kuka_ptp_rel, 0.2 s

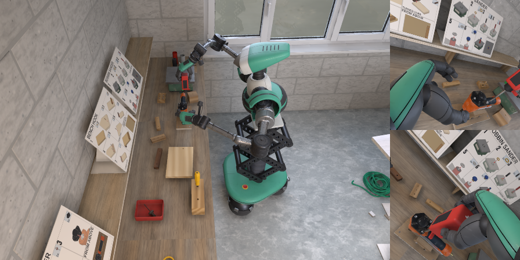R joints 127 36 -84 101 84 -89 54, 513 -63 1161, 1 -5 -100, 98 18 0, 34, tips 24 24 124, 20 75 126, 3 72 126, -13 66 121, -28 68 109. L joints 83 81 -71 118 121 -28 40, 511 148 1072, -3 -91 -42, -100 3 0, 70, tips 15 -4 124, 24 -89 125, 7 -89 125, -10 -40 66, -21 -39 60. Torso joints 214. Base. Camera 472 1571 2256, -1 -73 -69, -100 3 -3

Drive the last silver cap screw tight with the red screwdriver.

R: PTP_REL {A1 -0.12, A2 0.10, A3 -0.03, A4 0.13, A5 -0.09, A6 0.07, A7 0.02}
R: GRIP(18.9)
L: GRIP(70.0)
